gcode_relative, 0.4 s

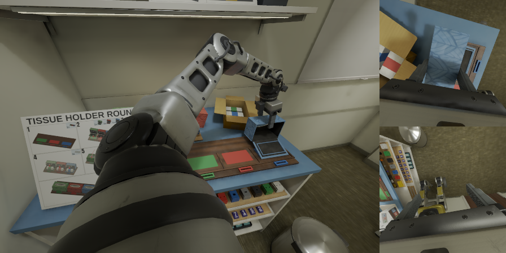R 338 -221 428, 0 0 -100, 0 -100 0, 110. L 571 472 130, 23 -3 -97, -12 -99 1, 65. Base. Head 72 35. Camera 68 83 475, 26 77 -58, 95 -31 0

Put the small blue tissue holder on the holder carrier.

T2 G91 G1 X-0.2 Y0.7 Z-28.1 A0.0 B0.0 C0.0 S86.4
